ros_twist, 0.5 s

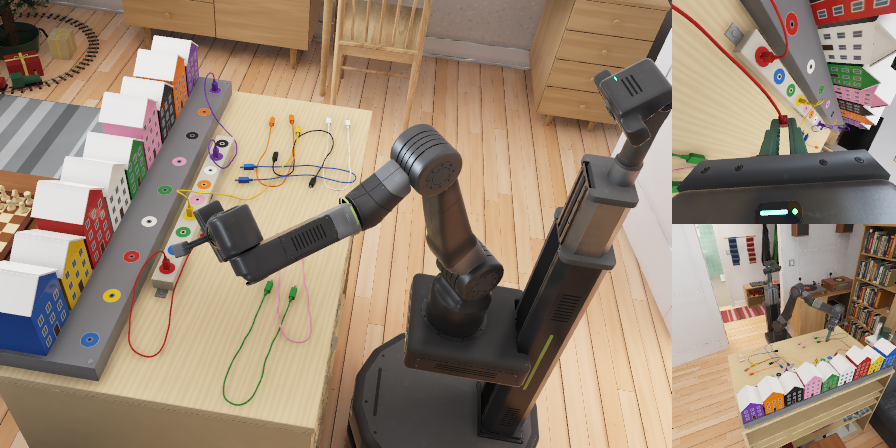R 625 166 992, 42 -57 -71, 58 -44 69, 12. Base. Camera 298 1066 1962, 6 -71 -70, -99 -15 7

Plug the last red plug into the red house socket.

twist: {linear: {x: 0.163, y: 0.033, z: -0.010}, angular: {x: 1.38, y: -0.76, z: -0.56}}
gripper: {position: 0.000}
cmd_vel: {linear: {x: 0.000, y: 0.000}, angular: {z: 0.000}}
